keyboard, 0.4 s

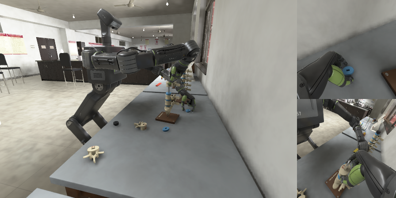R 120 161 798, -37 93 3, 6 -1 100, 26, tips 14 18 124, 14 73 125, 7 45 63, -10 43 56, -22 42 51. L 274 376 906, -12 92 -38, -95 0 32, 28, tips 15 -17 125, 15 -77 125, 6 -44 75, -10 -40 66, -22 -39 59. Base. Camera 391, 0 31 95, 100 1 0

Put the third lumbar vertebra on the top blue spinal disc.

R> f34 x15 L> thumb 0 0 -1
